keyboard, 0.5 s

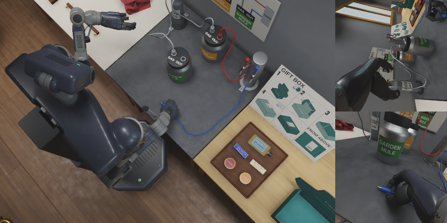R -135 1540 484, -20 93 31, 66 -10 74, 10, tips 15 33 123, 23 60 125, 6 57 124, -10 40 63, -21 40 56. L -298 1266 822, 54 70 47, -81 29 50, 63, tips 15 -8 124, 24 -85 126, 6 -86 125, -10 -40 66, -21 -39 59. Base. Camera 1556, -8 96 28, 100 8 0

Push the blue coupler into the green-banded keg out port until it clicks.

R> x10 thumb 0 3 -2 middle 0 -1 0 ring 0 1 -4 little -1 1 -3 L> d1 r1 x1
